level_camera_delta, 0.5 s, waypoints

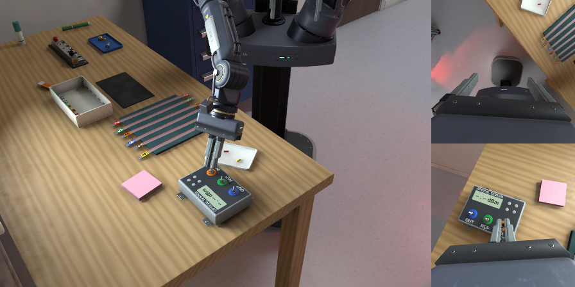R -30 727 809, -24 84 -48, -89 0 46, 6. L 207 486 1150, 0 100 0, -98 0 20, 110. Camera 1597, -2 63 77, 100 3 0

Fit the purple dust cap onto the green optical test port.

R500492500500500500494 L500500500500500500500
